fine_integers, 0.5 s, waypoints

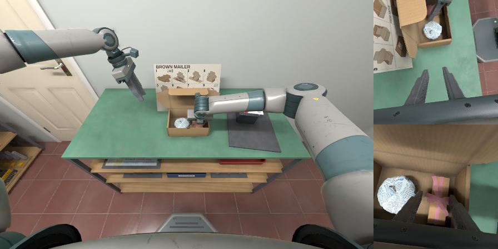R 672 -65 40, 43 0 -90, 1 -100 0, 67. L 676 227 241, 0 -26 -97, -100 0 0, 36. Base. Head 0 50. Camera 135 1 666, 64 0 -77, 0 -100 0
67181,-6508,4016,-30636,-143,-6854,6748,67583,22741,24059,20832,-20742,2721,3600,0,0,0,7,8715

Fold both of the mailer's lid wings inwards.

65263,-11963,14550,-30264,-3457,-6251,5245,67530,22778,24089,20834,-20742,2720,3600,2,8,2,10,8715
